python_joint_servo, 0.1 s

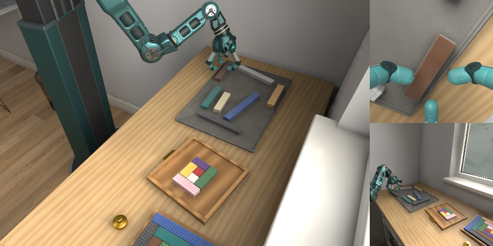R joints -38 20 103 -29 -93 -142, 457 225 796, 0 0 -100, -98 18 0, 47, tips 0 -33 136, 27 16 136, -27 16 136. Torso joints 587. Base. Camera 634 -785 1473, -23 67 -70, 95 32 0
arm.servo_j([-0.658, 0.352, 1.797, -0.499, -1.629, -2.470])
arm.gripper.move(0.047)
arm.move_thumb(0.000, -0.033, 0.136)
arm.move_index(0.027, 0.016, 0.136)
arm.move_middle(-0.027, 0.016, 0.136)
torso.move(0.587)
base.move(0.000, 0.000, 0.000)

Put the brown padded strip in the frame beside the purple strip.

arm.servo_j([-0.656, 0.349, 1.789, -0.498, -1.619, -2.466])
arm.move_thumb(0.000, -0.032, 0.136)
arm.move_index(0.027, 0.016, 0.135)
arm.move_middle(-0.027, 0.015, 0.136)
